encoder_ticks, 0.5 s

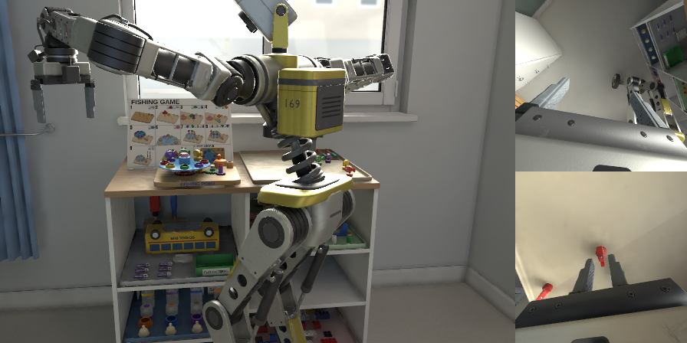R joints 69 107 -96 115 -96 64 -56, 243 -491 825, 0 0 -100, 91 -42 0, 27. L joints 30 105 -16 108 107 -100 13, 309 465 1060, 0 0 -100, 0 -100 0, 110. Torso joints 385. Base. Camera -706 1015 1197, 61 -76 -24, -78 -63 1
2837,3267,955,3358,958,2776,1406,27,2391,3243,1871,3272,3269,906,2199,110,385,0,0,2048

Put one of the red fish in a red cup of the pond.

2814,3236,921,3334,939,2722,1436,27,2392,3244,1870,3272,3269,906,2198,110,385,0,0,2048
